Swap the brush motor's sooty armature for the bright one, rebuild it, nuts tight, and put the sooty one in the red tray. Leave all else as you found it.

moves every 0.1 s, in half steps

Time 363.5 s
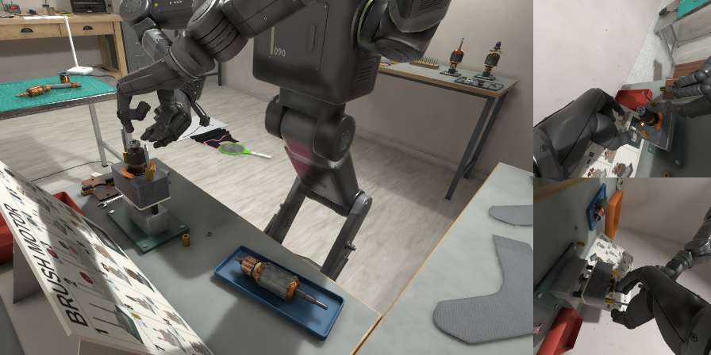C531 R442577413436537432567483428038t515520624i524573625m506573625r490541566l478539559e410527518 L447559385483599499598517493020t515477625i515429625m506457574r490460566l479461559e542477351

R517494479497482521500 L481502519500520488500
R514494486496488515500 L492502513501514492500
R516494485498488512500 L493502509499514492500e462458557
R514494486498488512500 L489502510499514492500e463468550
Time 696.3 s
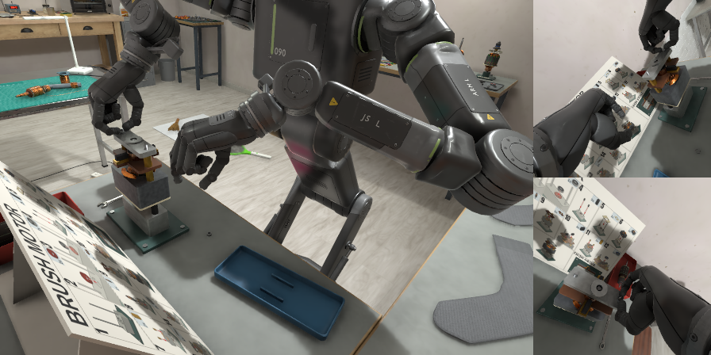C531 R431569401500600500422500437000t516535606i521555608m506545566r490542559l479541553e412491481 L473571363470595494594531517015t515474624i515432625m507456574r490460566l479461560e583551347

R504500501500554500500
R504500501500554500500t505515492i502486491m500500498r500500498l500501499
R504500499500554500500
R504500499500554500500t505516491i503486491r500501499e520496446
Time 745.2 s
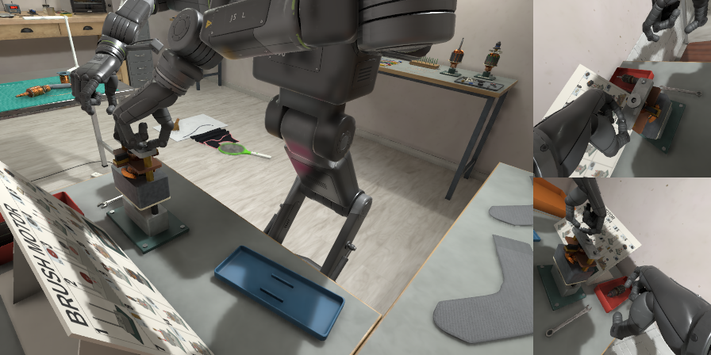C531 R411570424495595470484470406033t515513609i515580610m507543574r490540566l478539559e418512537 L448569383501600499599499513000t517464606i519444608m506456567r490458559l478460554e537501345

L501500504502584502500t502491496i502509495m500500498r499500499l500499499
L501500504502580502500
L501500504500576502500t502490495i502511494r500499498l500499498
L501500506500578500500e489578498
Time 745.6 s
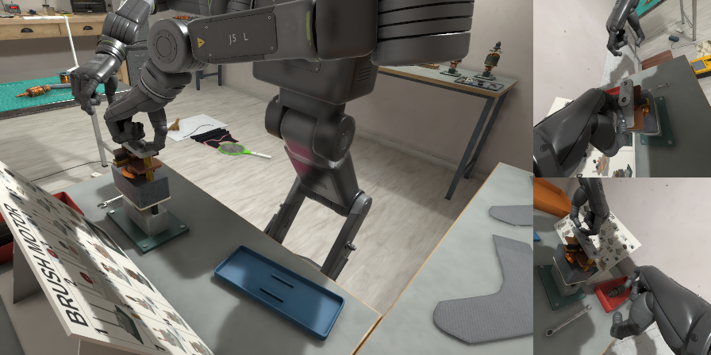C531 R411570424495595470484470406033t515513609i515580610m507543574r490540566l478539559e418512537 L448569384500600499592500460000t517464606i519444608m506456565r490458558l478459553e540505343

L501500506500586500500t502489494i502511493m500499498r500499498e479610505
L503500506502594500500
L505500505502602500500
L505500505500608498500
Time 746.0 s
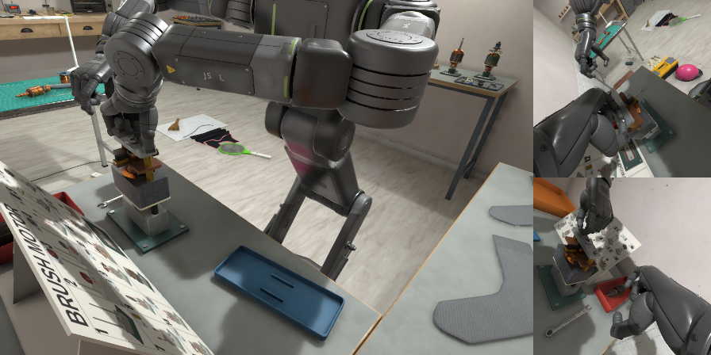C531 R411570424495595470484470406033t515513609i515580610m507543574r490540566l478539559e418511537 L447569384499600499552500415000t517465606i519444608m506455563r490457557l478459552e533522345

L505500505500612500500
L507500505500608500500e408492559
L507500505500572500500
L507498503500532498500
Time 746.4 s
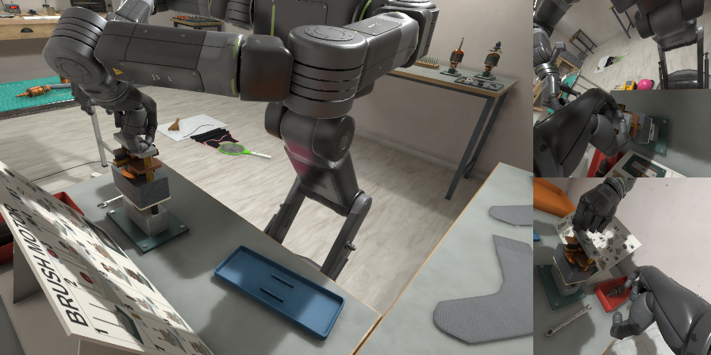C531 R411570425495595470484470406033t515513609i515580610m507543574r490540566l478539559e418512538 L448569385499600500489500401000t517465606i519445608m506455563r490457557l478459552e518522355

L507498503500508498500
hold
hold
L506496501t501494497i501506497
L504494501t501500500i500501500
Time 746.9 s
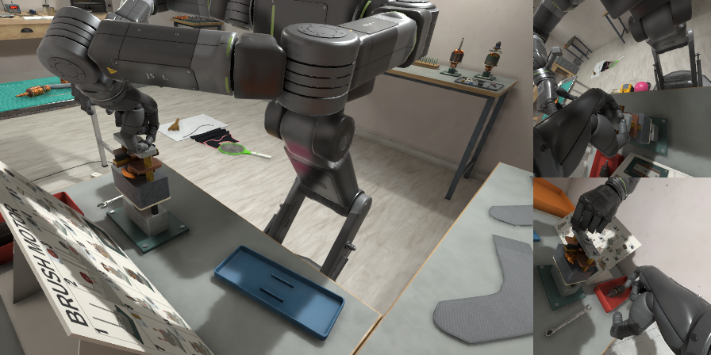C531 R411570424495595470484470406033t515513609i515580610m507543574r490540566l478539559e418512538 L448569385499600501485500401000t517465606i519445608m506455563r490457557l478459552e517522356

Lt500501500i500499500
L504494501498492500500t500502500i500498500
L504496499498456500500t500503500i500496500
L502498498498414500500t500503500i500496500e571500450
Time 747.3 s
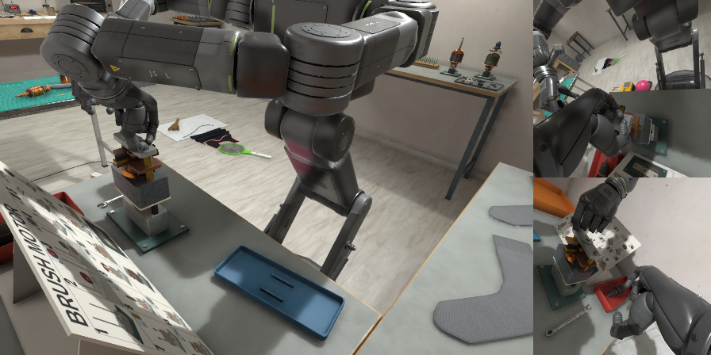C531 R411570425495595470484469406033t515513609i515580610m507543574r490540566l478539559e418512538 L448569385499600499495499400004t517467606i519443608m506455563r490457557l478459552e519522354

L503500493500388500500t500503500i499494500m500501504r500501502l500500502
L503498495502382502500t500501500m500500506r500500504l500500503e591478447
L504496497502392502500m500500506r500501505l501502505e571460462
L504496499500404502500m500500506r500501503l501501503
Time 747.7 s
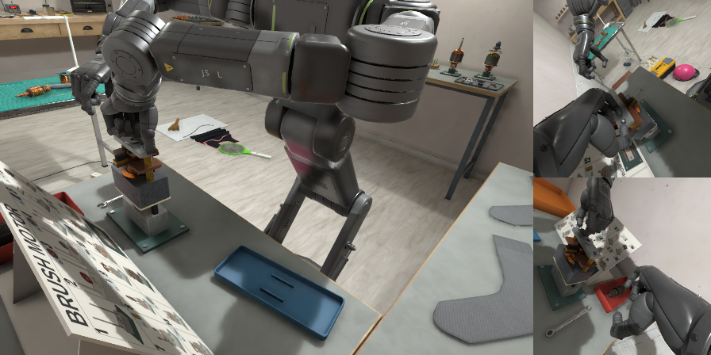C531 R411570424495595470484470406033t515513609i515580610m507543574r490540566l478539559e418512537 L448569384500600499564499423009t517470607i518437608m506455568r490458560l478459555e535518344

Re502494498 L502496500500412502500m500501504r500500502e534438486
L504500499502416502500m500501504r500502504l500500502
Re500500500 L504498499502418500500m500500502e510468498
Re500496500 L506496499500418500500m500500502r500501503e498492502
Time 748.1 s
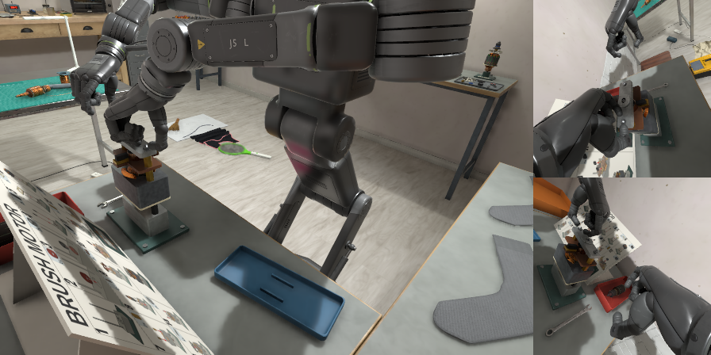C531 R411570425495595470484470406033t515513609i515580610m507543574r490540566l478539559e418511537 L448569384500600499595500470008t517470607i518437608m506456573r490460565l478460558e540508342

L506498497500412500500l500500501
L504496497500406502500
L502496500500396500500
L504498499500388500500e427496536
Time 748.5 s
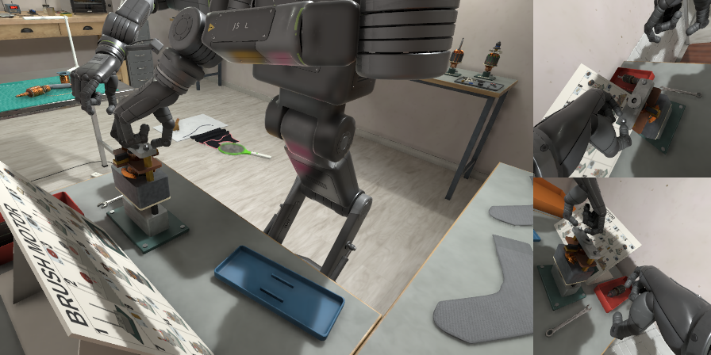C531 R411570425495595470484470406033t515513609i515580610m507543574r490540566l478539559e418510537 L449569384501600500595499530008t517470607i518437608m506456574r490460566l478460559e535508344

L504498499498382500500l501501501
L504498499498380500500e408500555
L506498501500380500500
L506500501500382498500e418494570
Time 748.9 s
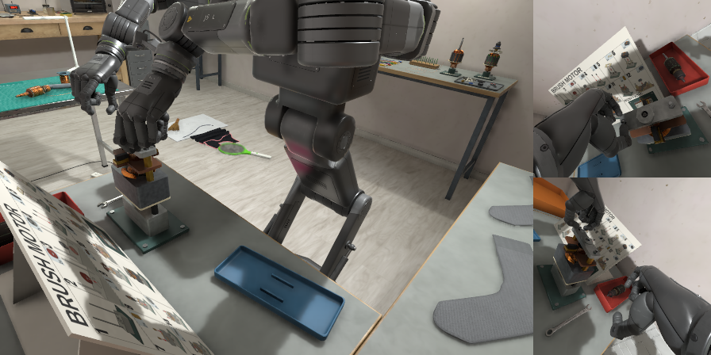C531 R411570425495595470484470406033t515513609i515580610m507543574r490540566l478539559e418510537 L449569384500600500554500584008t517470607i518437608m506456574r490460566l479461560e519509354

Re501508504 L507502503500416498500e440482554
L504502501498458498500e467476534
hold
hold
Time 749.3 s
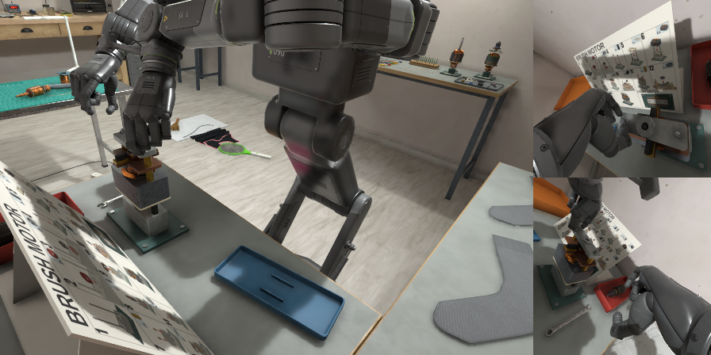C531 R411570425495595470484469406033t515513609i515580610m507543574r490540566l478539559e418511537 L449570384501600500509500600008t517470607i518437608m506456574r490460566l479461560e512506361

L504500499
hold
hold
hold
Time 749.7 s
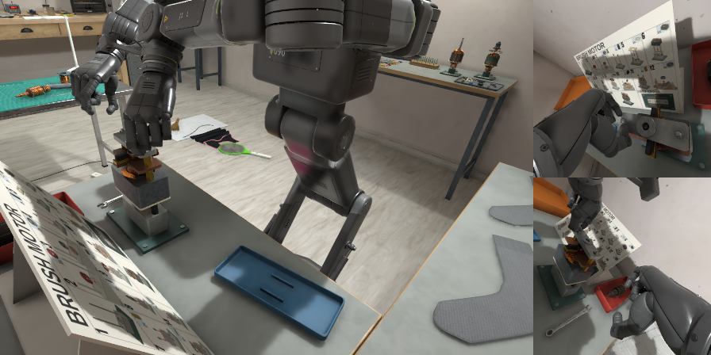C531 R411570425495595470484470406033t515513609i515580610m507543574r490540566l478539559e418511537 L449570384501600500509500600008t517470607i518437608m506456574r490460566l479461560e512506361

hold
hold
L502500500
hold
Li500501500
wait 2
Lt500495500i500504500
Li500505500
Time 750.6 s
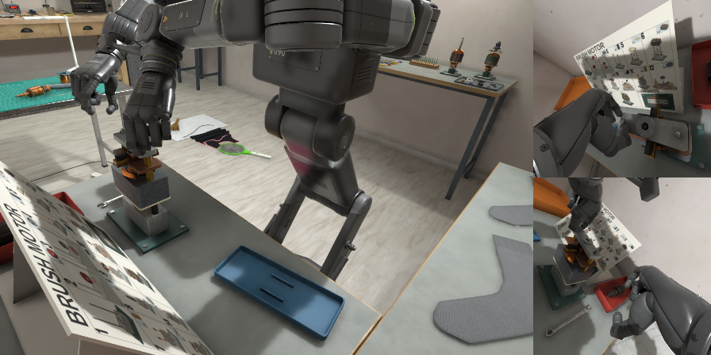C531 R411570425495595470484470406033t515513609i515580610m507543574r490540566l478539559e418511537 L449570384501600500509500600005t517467607i518439608m506456574r490460566l479461560e512506361

hold
Lt500498500i500505501
Lt500503500i500505501
hold
Lt501498498i501503498m500500499
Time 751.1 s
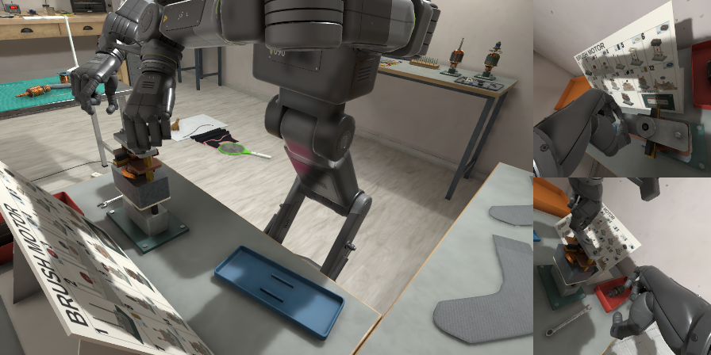C531 R411570425495595470484470406033t515513609i515580610m507543574r490540566l478539559e418511537 L449570384501600500509500600002t517467607i518444609m506456574r490460566l479461560e512506361

Lm500500498r500500498l500500498
Lt501495498i501503497m500500497
Lt500497499r500500498
Lr500500498l500499499
Lt500497499i501505498m500500499l500499499
Lm500500499
Lr500499499l501500499
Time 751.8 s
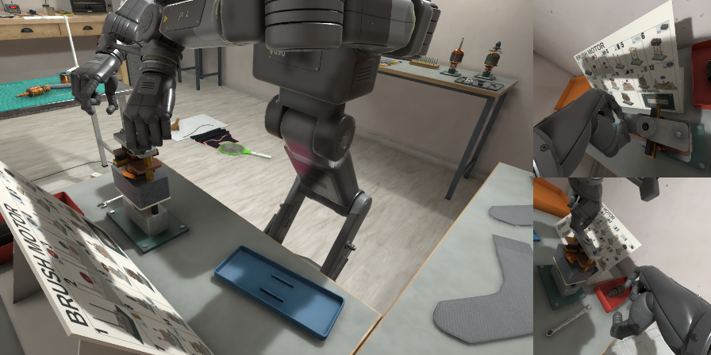C531 R411570425495595470484470406033t515513609i515580610m507543574r490540566l478539559e418511537 L449570384501600500509500600000t518465606i519444608m506456570r490460563l478460557e512506361

L502500502500508500500t500496498i500506497m500500499
L502500502500530500500
L502500500500552500500t500494498i501507497m500500498r500500499l500500499
L502500500502562500500e538482470
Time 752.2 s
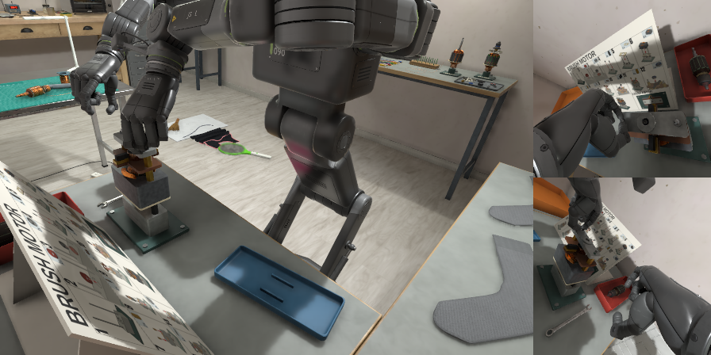C531 R411570425495595470484469406033t515513609i515580610m507543574r490540566l478539559e418511537 L449570384501600500531500595000t518465606i519444608m506456569r490459562l479460556e515505358

L502500500500564500500t501493497i502508496r500500498l500500499
L500500502500564500500t501492496i502509495m500500499
L500500502500564500500
L500500502500566500500t501491495i501511494m500500499r500499499l500499499
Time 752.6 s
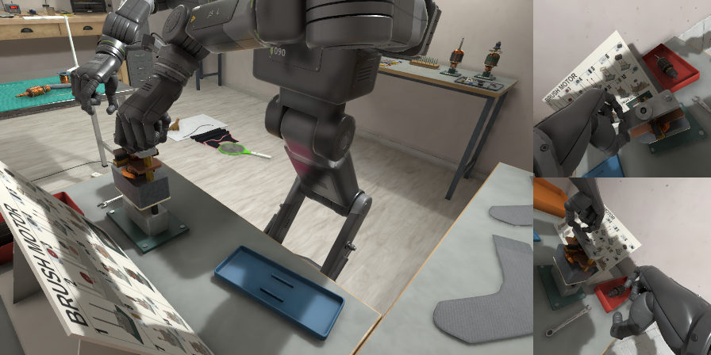C531 R411570424495595470484470406033t515513609i515580610m507543574r490540566l478539559e418511537 L449570383501600500567500574000t517465606i520444608m506456568r490459560l479460555e523503352

L500500502500566500500
L500500502500564500500t501489495i501512493m500499499l500499499e546500472
L500500502500562500500
L500500502500564500500t502488494i502513492m500500498r499500499l500500499
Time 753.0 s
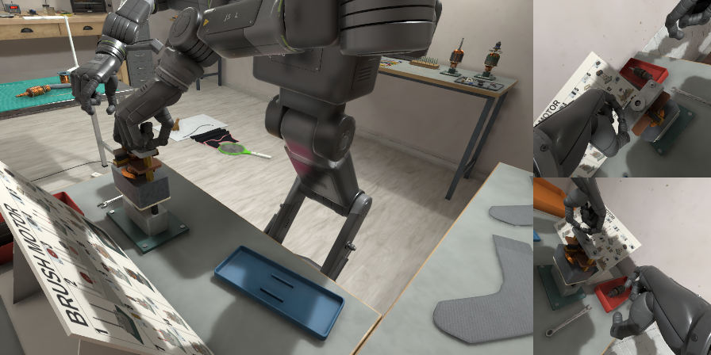C531 R411570425495595470484470406033t515513609i515580610m507543574r490540566l478539559e418511537 L448570383501600499592500539000t517465606i520445608m506456567r490458560l478459554e531503347

L501500504502564500500e538498482
L503500504502564500500t503487493r500499498l500500499
L503500504500564500500t503486492i503514491m500499499
L501500504500564502500
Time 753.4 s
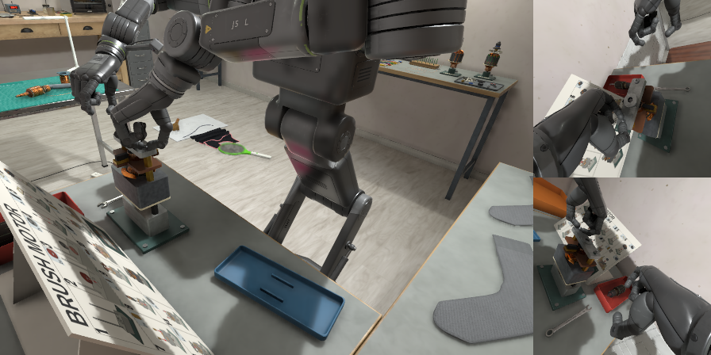C531 R411570424495595470484470406033t515513609i515580610m507543574r490540566l478539559e418511537 L448570384501600499600499497000t517465606i519444608m506456565r490458558l478459553e538503344

L503500504500562502500t502485491i503515490m500499499r500500499l501500499
L503500504500564500500
L501500504500564500500t503484491i504516489m500500499l500499499
L501500504500564500500
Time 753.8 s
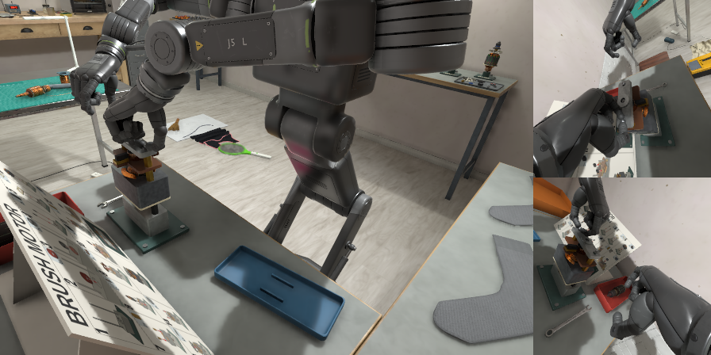C531 R411570424495595470484470406033t515513609i515580610m507543574r490540566l478539559e418511537 L448570384500600499590500456000t517465606i519445608m506455564r490458557l478458552e540506343

L503500504500564500500t503483490m500500499r499499499
L503500504500564500500
L503500504500564500500
L503500504500564500500e466530516
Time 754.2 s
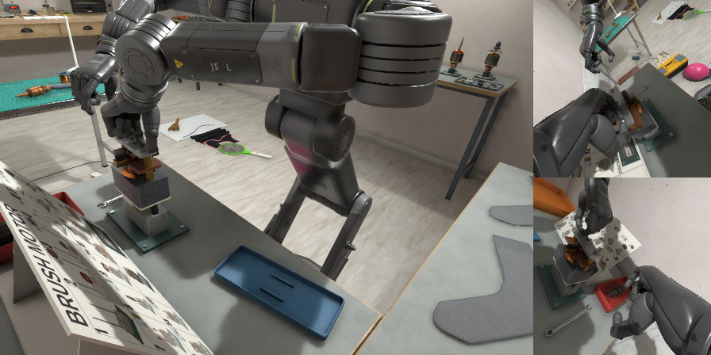C531 R411570425495595470484470406033t515513609i515580610m507543574r490540566l478539559e418511537 L448570384499600499564500423000t518465606i519445608m506455563r489457556l478458552e536515344

L503500504500564500500
L503500506500564498500
L503500506500564498500
L505500505500564498500e445510533
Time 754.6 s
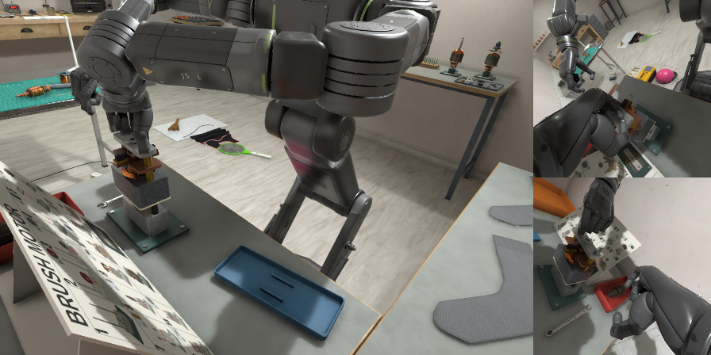C531 R411570424495595470484470406033t515513609i515580610m507543574r490540566l478539559e418511537 L448570385499600499527500404000t518465606i519445608m506455563r489457556l478458552e528519348

L505500505500564500500
L505500503500564500500
L505500503500554500500
L505500503500532498500
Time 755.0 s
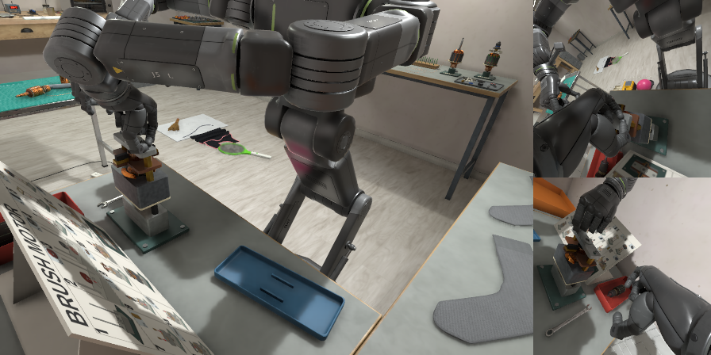C531 R411570425495595470484470406033t515513609i515580610m507543574r490540566l478539559e418511537 L448570385498600500489500401000t518465606i519445608m506455563r489457556l478458552e519520354

hold
hold
L505500503500522500500e480492515
L505500503500544500500
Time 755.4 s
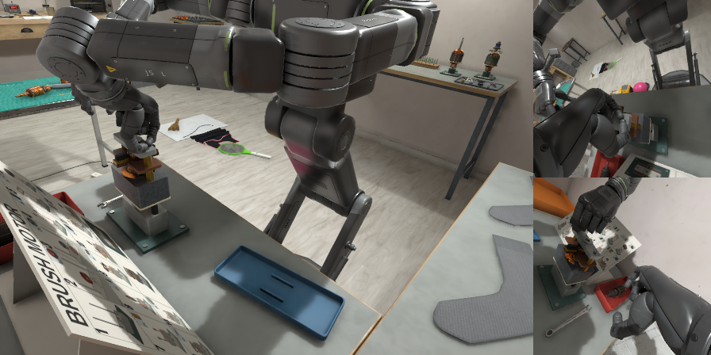C531 R411570424495595470484470406033t515513609i515580610m507543574r490540566l478539559e418511537 L448570385498600501478500402000t518465606i519445608m506455563r489457556l478458552e516520356

L505500503500556498500
L505500503498558498500
L505500503498558500500
L507500503498554500500
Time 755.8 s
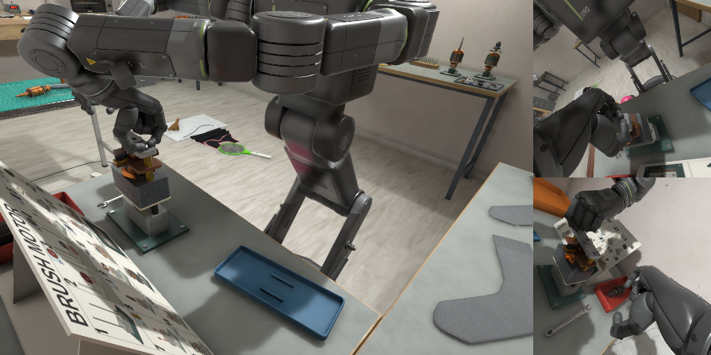C531 R411570425495595470484469406033t515513609i515580610m507543574r490540566l478539559e418512537 L448570385499600501447500415001t520466606i519445608m506455563r489457556l478458552e508519364

L507500503500536498500
hold
hold
hold
Lt499491496i502509495
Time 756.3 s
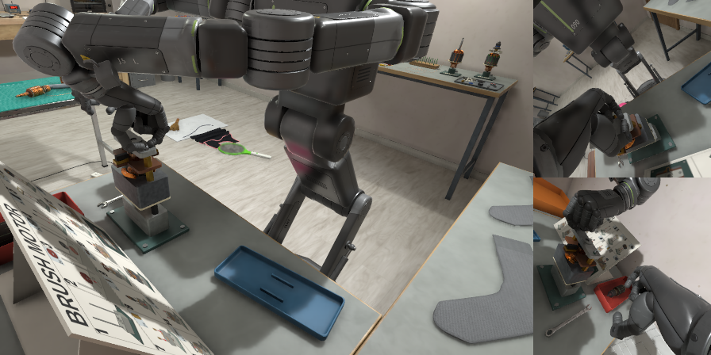C531 R411570425495595470484470406033t515513609i515580610m507543574r490540566l478539559e418511537 L448570385499600501434500425001t521466607i519445608m506455563r489457556l478458552e505519367

Lt500499500i500501500
Lt500501500i500499500
Lt500502500i499498500
Lt500502500i500497500
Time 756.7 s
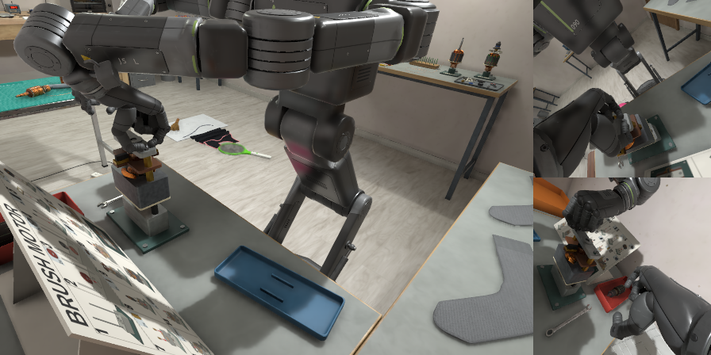C531 R411570425495595470484470406033t515513609i515580610m507543574r490540566l478539559e418511537 L448570386499600501434500425003t521467606i518444608m506455563r489457556l478458552e505519367

L504500499t500503500i500496500
Lt498508500i498488500m500501504r500502503l501502502
Lt497508500i498488500m500502507r500501503l500501503
Lt497503500i498489500m500502508r501503504l501502505
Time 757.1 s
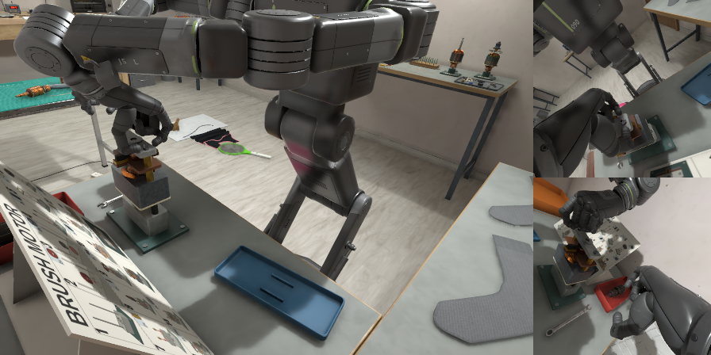C531 R411570425495595470484470406033t515513609i515580610m507543574r490540566l478539559e418511537 L448570386500600501434500425016t519475606i517433608m506457568r490458559l478459554e505519368

Lt498498500i499495500m500500506r500501505
Li500501500m500499504r500500504l500500503
Lt499497500i500504500r500500504l500500502
L504490499t500498500m500500502r500500502l500500502
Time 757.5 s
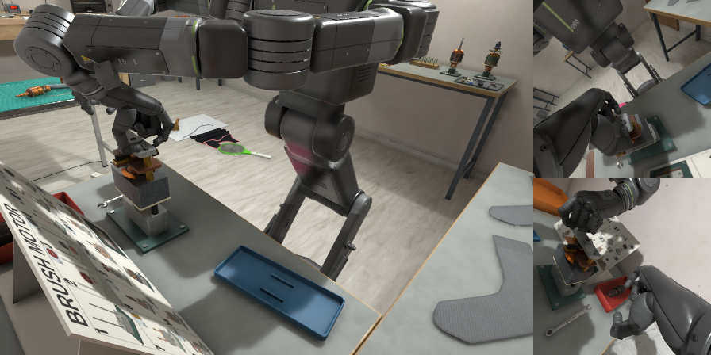C531 R411570425495595470484470406033t515513609i515580610m507543574r490540566l478539559e418511537 L448570385500600501434500425013t517472606i517433608m506456573r490460564l478460558e505519368

L504476499i500502500r500500502e496482503
L502464500
L502462500t500501500r500500501
L504472501l501501501
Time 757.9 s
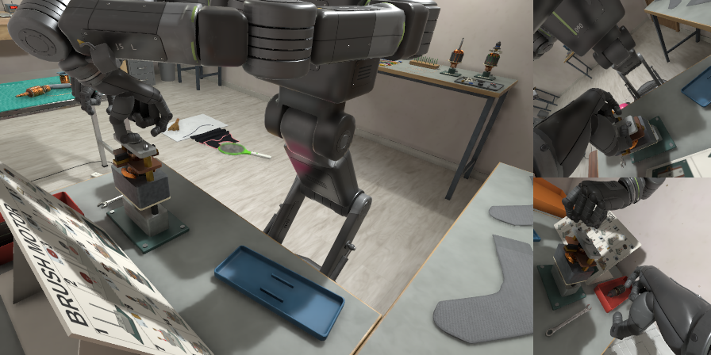C531 R411570425495595470484470406033t515513609i515580610m507543574r490540566l478539559e418511537 L448564385500600501434500425012t517472606i517433608m506457574r490459566l478460559e505515368

L504482501
hold
hold
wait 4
L506496497500488500500t499506500i499495500
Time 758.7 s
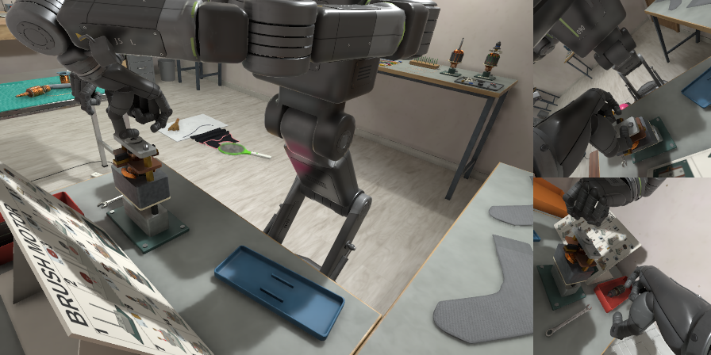C531 R411570425495595470484470406033t515513609i515580610m507543574r490540566l478539559e418511537 L448563385500600501434500425012t517472606i517433608m506457574r490460566l479461560e505514368

L509492494500472500500t499511502i499489500
L514488488500454502500t497515506i498485506
L518484485500440502500t498515512i499483514e557496440
L522482482500428500500t499515515i499483516e571492434
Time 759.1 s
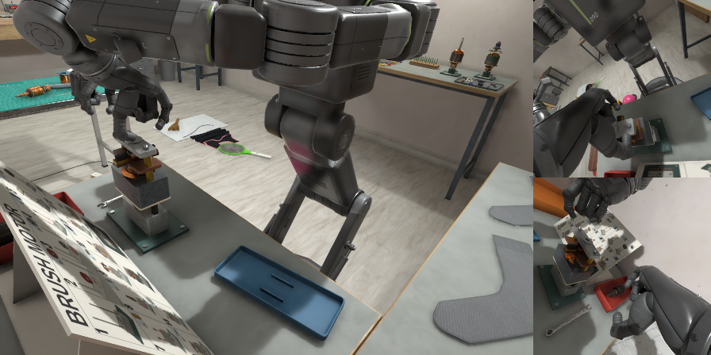C531 R411570425495595470484469406033t515513609i515580610m507543574r490540566l478539559e418511537 L449561384499600500452500412032t515485611i516420612m506457574r490460566l479461560e512515359

L522482482500424500500t501518511i500483510e573494438
L520482483500424500500t501518505i500488503e580494443
L520482485500424502500t501514500i500490499e583492446
L522484482502424500500t499508499e586492452
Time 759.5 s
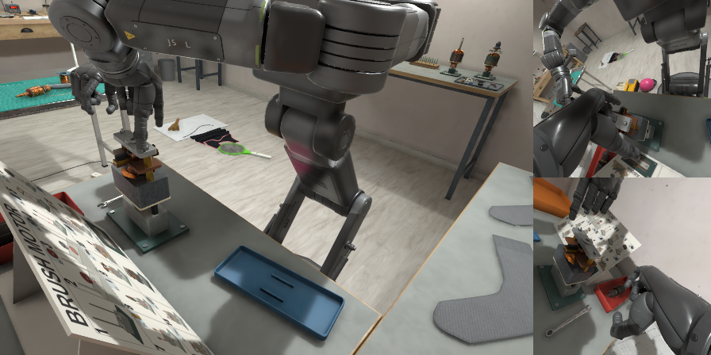C531 R411570425495595470484470406033t515513609i515580610m507543574r490540566l478539559e418511537 L453558380499600499507499400067t516509624i515398625m506457574r490460566l479461560e528513348

L522484482502424502500e584490458
L525490480503424506500e589484464
Re500498500 L531506477505424507500
L534516474508426513500
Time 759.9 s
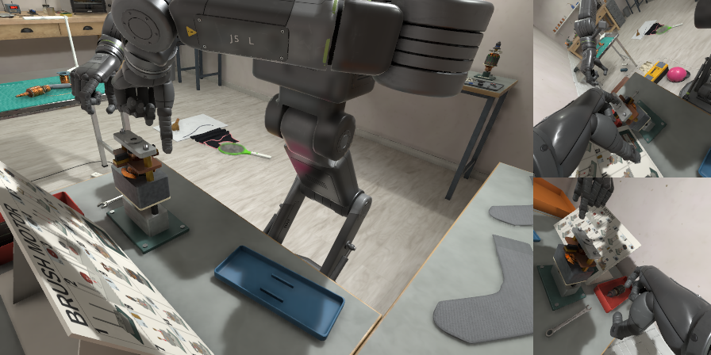C531 R411569425495595470484469406033t515513609i515580610m507543574r490540566l478539559e418510537 L457557376497600500555502417072t515512623i515395624m506457574r490460566l479461560e546511340

L538528472509426517500e612502476
L540526471509426519500
L540528471509426519500
L539528476509430517500
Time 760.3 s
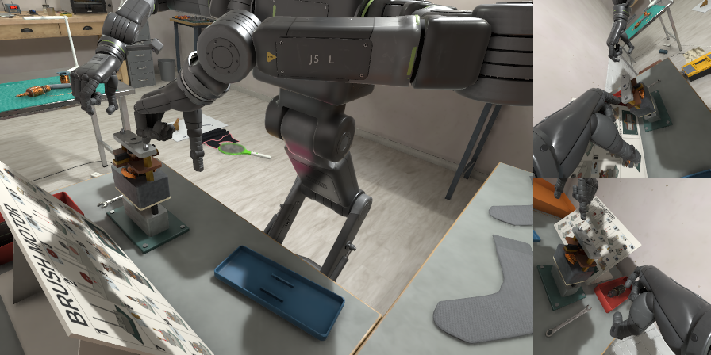C531 R411570424495595470484469406033t515513609i515580610m507543574r490540566l478539559e418511537 L463562371487599501585512449072t515512623i515395624m506457574r490460566l479461560e566510337

L535526478509434517500
L535528478509436517500
L533526477509436517500
L529522477506442515500
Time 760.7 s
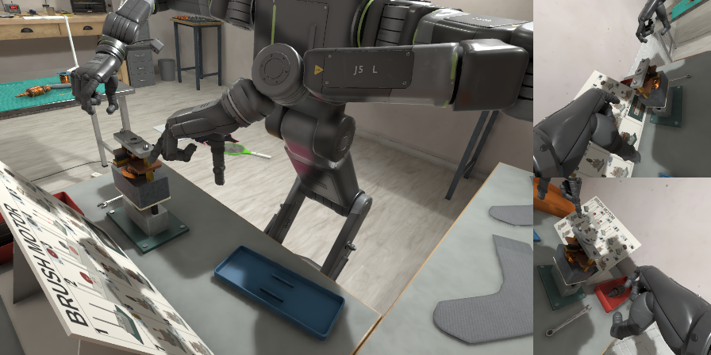C531 R411570425495595470484469406033t515513609i515580610m507543574r490540566l478539559e418511537 L471568366475597498597525496072t515512623i515395624m506457574r490460566l479461560e579516337

L522514482504454512500
L512508488501472508500
hold
hold
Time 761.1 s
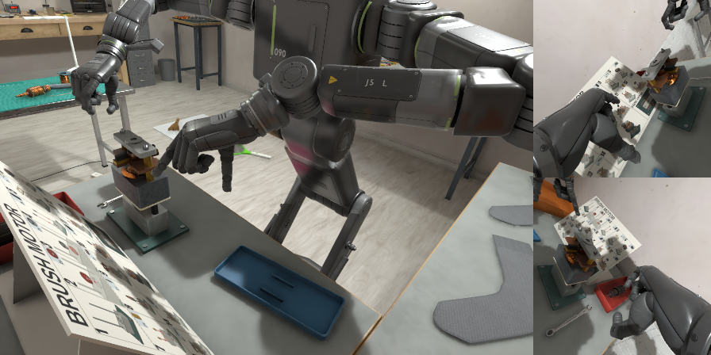C531 R411570425495595470484469406033t515513609i515580610m507543574r490540566l478539559e418511537 L473570364470595494593531518072t515512623i515395624m506457574r490460566l479461560e583523338

hold
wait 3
Rt500496505i500504506
Rt500493512i500509515
Rt498487514i500514514
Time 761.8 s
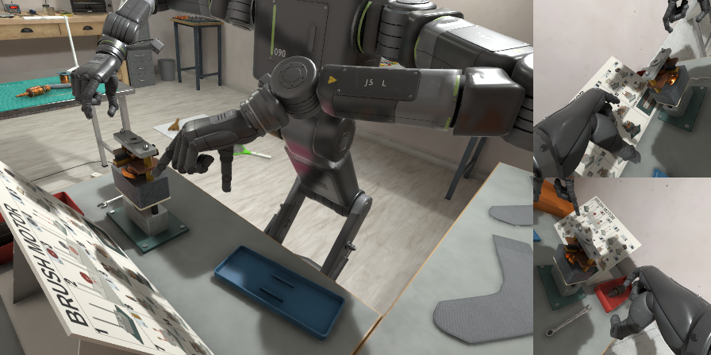C531 R411570425495595470484469406043t515508618i515589622m507543574r490540566l478539559e418511537 L473570364470595493594531517072t515512623i515395624m506457574r490460566l479461560e582523338

Rt499484510i500512508
Rt503483503i500514500
Rt502489499
Rt501494498
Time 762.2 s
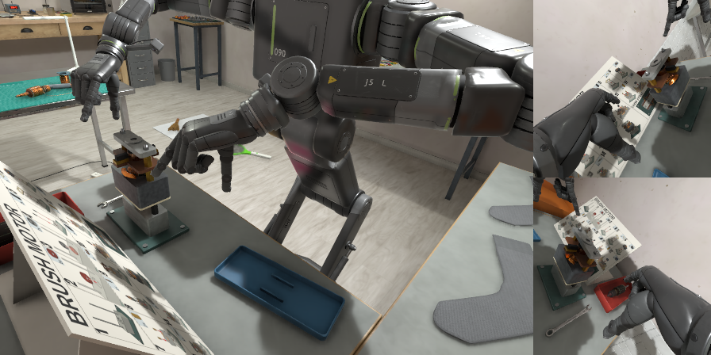C531 R411570425495595470484469406068t516490624i515603625m507543574r490540566l478539559e418511537 L473570364470595493594531517072t515512623i515395624m506457574r490460566l479461560e582523338

hold
hold
Rt499499500
hold
hold
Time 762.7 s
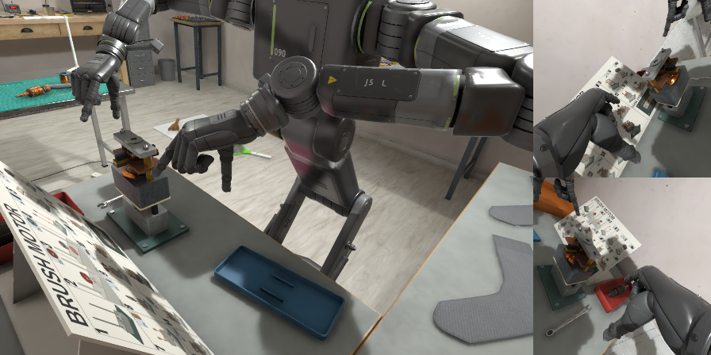C531 R411570425495595470484469406071t515487623i515603624m507543574r490540566l478539559e418511537 L473570364470595493594531517072t515512623i515395624m506457574r490460566l479461560e582523338

hold
hold
hold
hold
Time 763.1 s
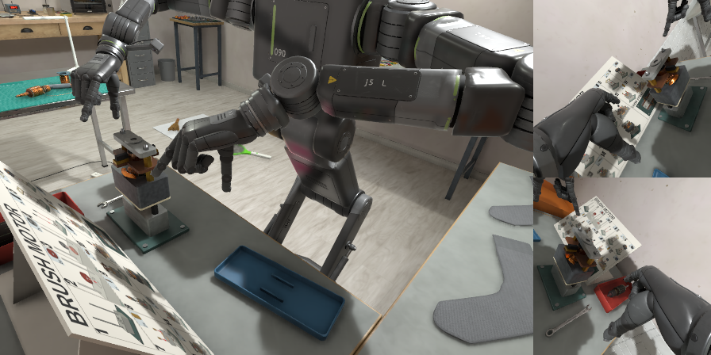C531 R411570425495595470484469406071t515488623i515603624m507543574r490540566l478539559e418511537 L473570364470595493594531517072t515512623i515395624m506457574r490460566l479461560e582523338

hold
hold
hold
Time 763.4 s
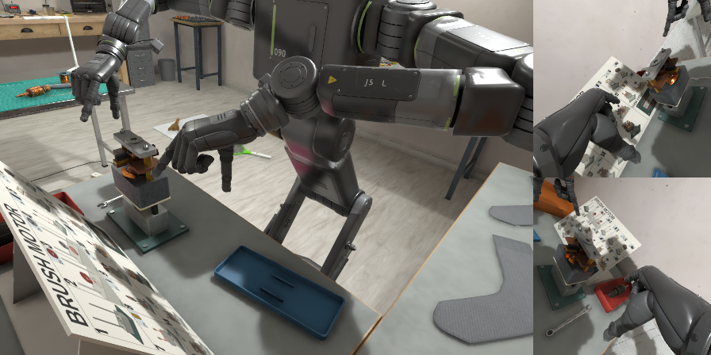C531 R411570425495595470484469406071t515488623i515603624m507543574r490540566l478539559e418511537 L473570364470595493594531517072t515512623i515395624m506457574r490460566l479461560e582523338

hold
hold
hold
hold
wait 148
done
